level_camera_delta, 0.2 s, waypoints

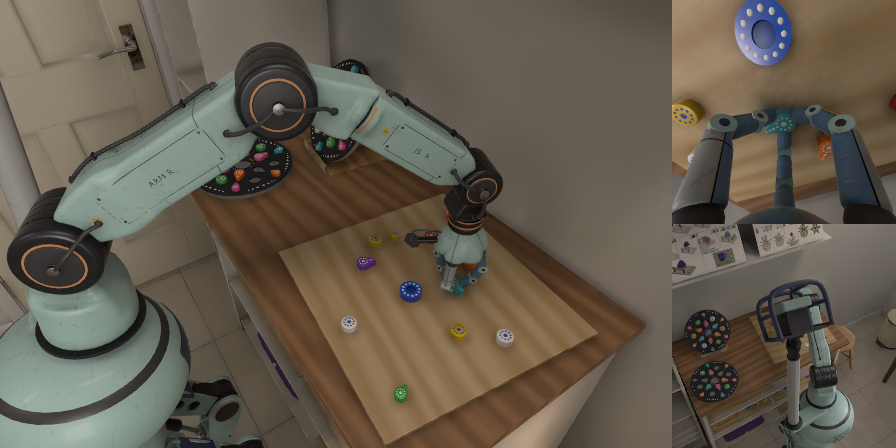R 199 694 608, -1 100 0, 51 0 86, 21, tips 0 -18 145, 16 9 145, -15 10 145. Base. Camera 721, -3 66 75, 100 5 0

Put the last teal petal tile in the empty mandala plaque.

R500498500500499499485t500525485i470483477m531481476 B500500500
